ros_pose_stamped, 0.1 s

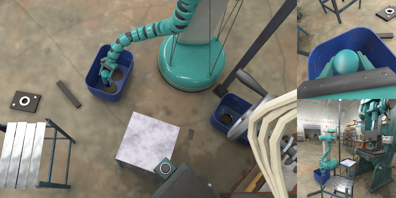R 252 -675 257, 59 -38 -71, -54 -84 0, 65. Camera 1046 -424 1891, -36 4 -93, 0 100 4
pose: {position: {x: 0.2518, y: -0.6748, z: 0.2569}, orientation: {x: 0.888, y: -0.259, z: 0.365, w: 0.108}}
gripper: {position: 0.0651}

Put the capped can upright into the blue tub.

pose: {position: {x: 0.2519, y: -0.6726, z: 0.2098}, orientation: {x: 0.889, y: -0.262, z: 0.360, w: 0.106}}
gripper: {position: 0.0552}
